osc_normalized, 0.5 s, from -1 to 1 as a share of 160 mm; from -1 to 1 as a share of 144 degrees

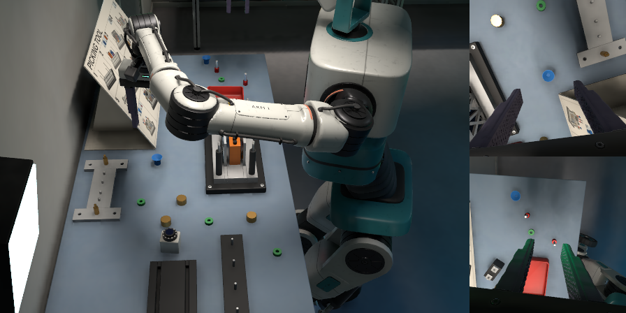R 400 -360 232, 0 0 -100, -98 -20 0, 42. L 505 114 136, 0 0 -100, 99 10 0, 80. Base. Camera 77 1147 981, 16 -74 -65, -97 -22 2

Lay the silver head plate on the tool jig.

[0.000, 0.000, 0.000, 0.000, 0.000, 0.000, 0.34, 0.417, 0.508, -0.209, 0.001, 0.001, 0.042, -0.25, 0.000, 0.000, 0.000]
